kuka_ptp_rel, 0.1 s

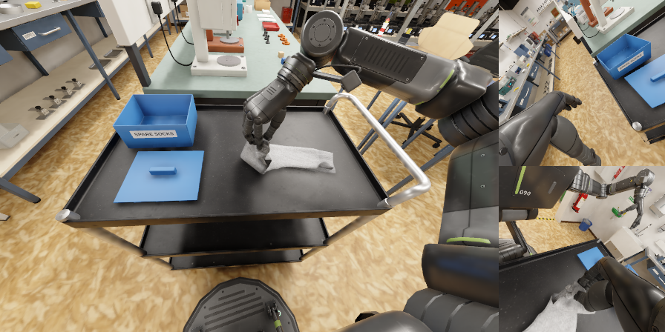R joints 120 50 -95 98 138 -76 -60, 449 -141 952, -2 6 -100, -28 96 6, 1, tips 15 37 125, 21 53 126, 2 52 126, -13 47 122, -27 49 109. L joints 130 81 -75 113 -86 94 -152, 424 379 1053, 0 0 -100, -100 9 0, 96, tips 15 13 123, 21 -104 125, 4 -107 126, -12 -107 122, -28 -104 102. Torso joints 158. Base. Head -16 40. Camera 174 -22 1229, 59 -21 -78, -26 -96 6

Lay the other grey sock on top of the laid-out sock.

R: PTP_REL {A1 -1.22, A2 1.40, A3 -0.35, A4 -1.80, A5 0.76, A6 -1.95, A7 -4.19}
R: GRIP(0.0)
